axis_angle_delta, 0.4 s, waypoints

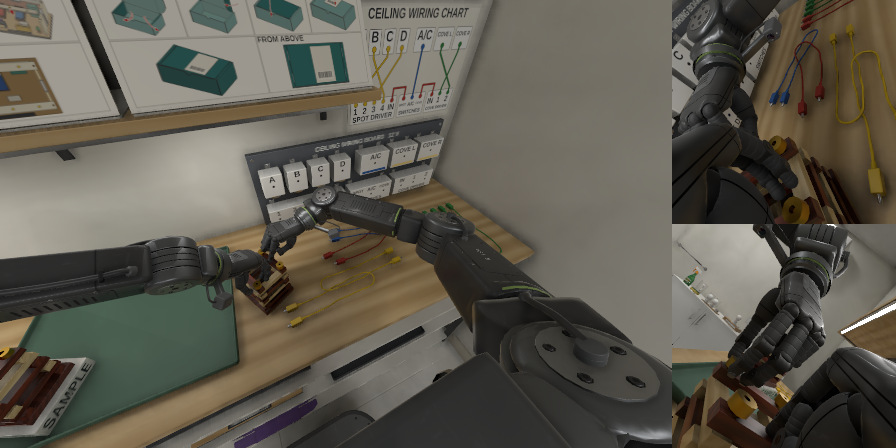R 507 -33 116, -12 59 -80, -17 78 60, 0, tips 17 37 67, 14 41 105, 5 37 62, -9 33 56, -18 32 50. L 445 13 123, 0 0 -100, -57 82 0, 30, tips 12 -18 104, 20 -60 105, 5 -60 105, -8 -34 55, -18 -32 50. Base. Head -25 44. Camera 123 -34 569, 65 -30 -69, -42 -91 0

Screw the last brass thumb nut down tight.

right position: 0.0 0.0 -1.6; rotation: -0.99 0.12 0.00 1.0; thumb: 0.0 0.0 0.0; index: 0.5 -2.4 -1.4; middle: 0.0 -0.1 0.0; ring: 0.0 0.0 0.0; little: 0.0 0.0 0.0
left position: 0.2 0.0 -0.1; rotation: 0.12 0.99 -0.07 0.1; gripper: 2.0; thumb: 0.0 -0.5 0.0; index: 0.0 0.6 0.0; middle: 0.0 0.8 0.0; ring: 0.0 0.0 0.0; little: 0.0 0.0 -0.1
base: 0.0 0.0 0.0
